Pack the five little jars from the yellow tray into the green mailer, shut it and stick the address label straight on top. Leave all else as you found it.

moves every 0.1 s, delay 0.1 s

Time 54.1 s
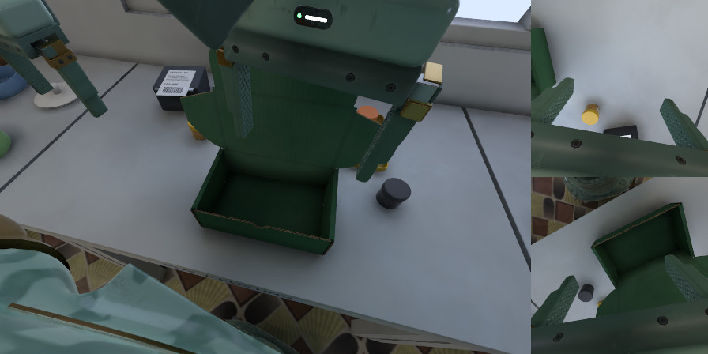C554 R508540286500600500410500543110e576494264 L427551322500600501410500543110e385484263

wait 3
Re500498500 Le498497503
Re501497499 Le497495505
R500501499e501496499 Le496493505
Re501495499 Le496493506
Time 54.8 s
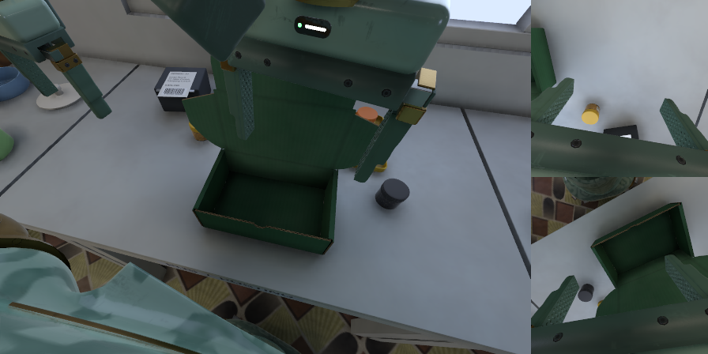C554 R509542287500600500410500543110e577496265 L427554323500600500410500543110e385484266

Re501494499 Le495492507
R500500500e500493498 Le495492507
Re500493498 Le494491508
Re500492498 Le494490509
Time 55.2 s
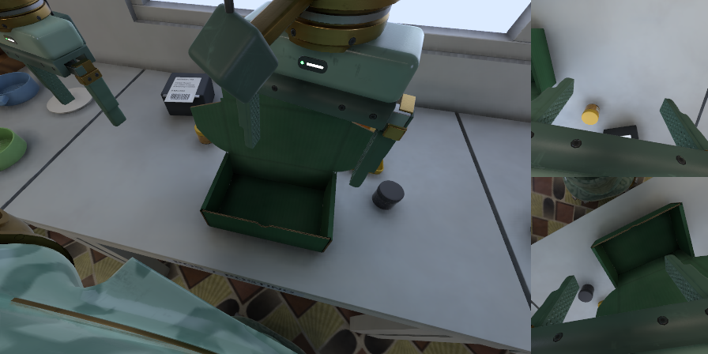C554 R510549290500600500410500543110e579499267 L429560326500600500410500543110e384487272

Re500491498 L500500500e494490509
Re500492498 Le495491509
Re500492498 Le495491509
R501500500e500491497 Le495491509
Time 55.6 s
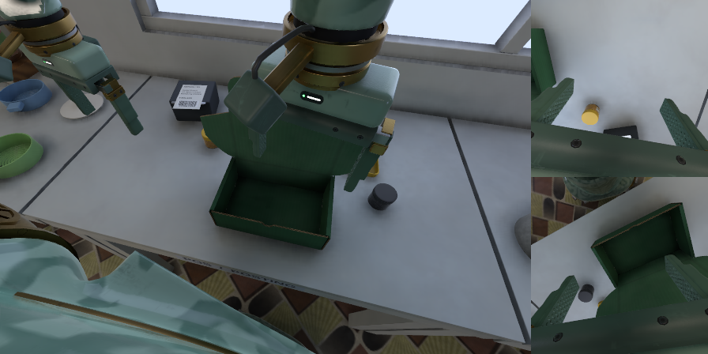C554 R512558294500600500410500543110e580504270 L431569330500600500410500543110e383492279

Re499490497 Le495491509
Re499490497 Le495492509
Re499490497 L500499500e495493509
Re499491498 Le496493509
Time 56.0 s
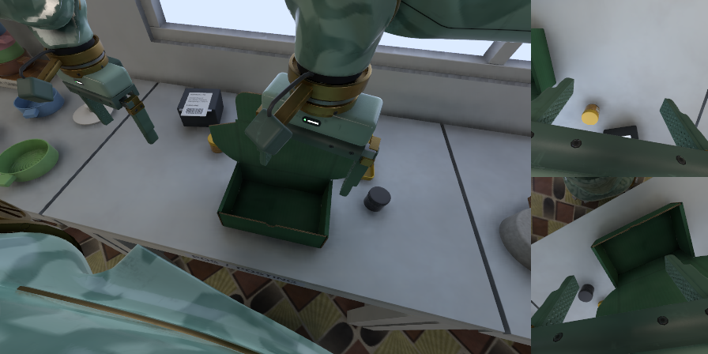C554 R514568298500600500410500543110e582511273 L433580334500600500410500543110e383499288

Re498490498 Le496494508
Re498490498 L500499500e496495507
Re498491498 Le496496507
R500499500e498492498 Le496497506
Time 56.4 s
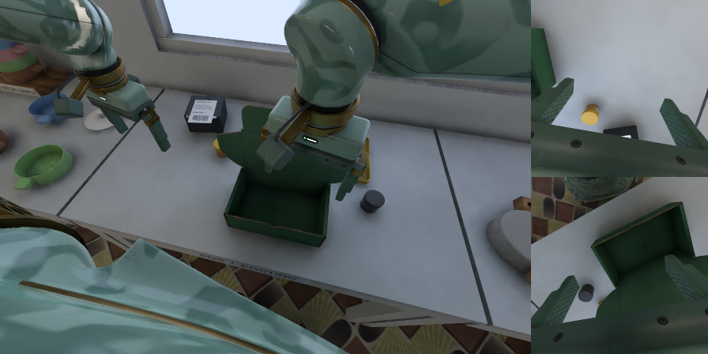C554 R515577301500600500410500543110e583515275 L434588337500600500410500543110e383505294

Re499493498 L500499500e497498505
Re499494498 Le498498503
Re499494499 Le498498502
Re499495499 Le498499502
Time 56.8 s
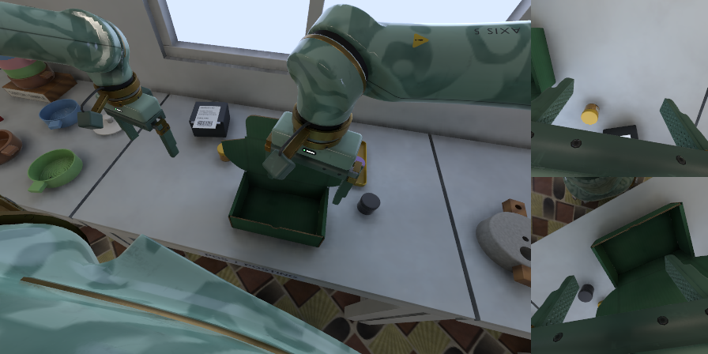C554 R516584303500600500410500543110e583519276 L435595339500600500410500543110e383511298

R500498499 L500498499
Re499497499 Le499499501
hold
R500499500
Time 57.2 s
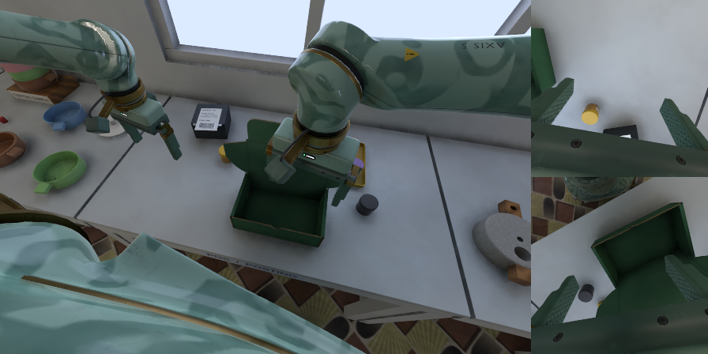C554 R517587304500600500410500543110e583521277 L436598340500600500410500543110e383514299

hold
hold
hold
L500499500
B500499503
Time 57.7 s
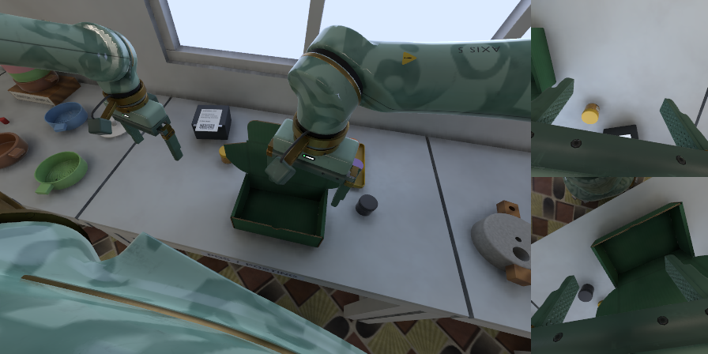C554 R517587304500600500410500543110e584521277 L436599340500600500410500543110e383514300

B500495512
B500491524
B500486535
B500482546
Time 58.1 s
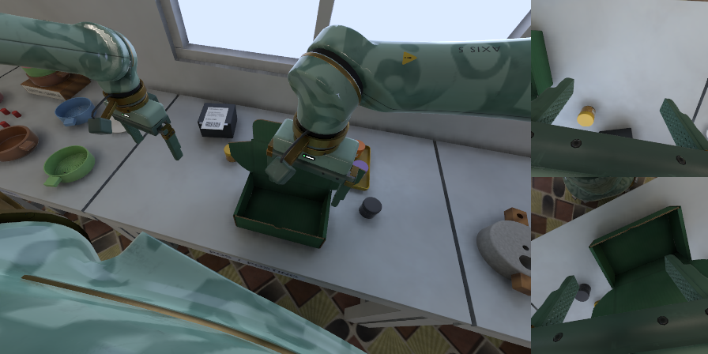C554 R517587304500600500410500543110e584521277 L436599340500600500410500543110e383514299

B500478555
B500475563
B500473569
B501471574
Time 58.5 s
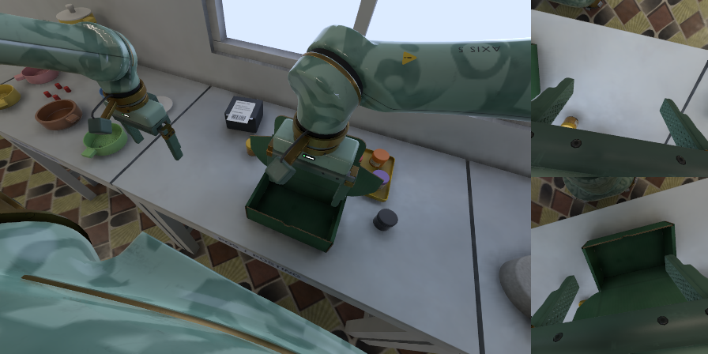C554 R517587304500600500410500543110e584521277 L436599340500600500410500543110e383514300

B501470576
B501470576
B501471576
B501472572
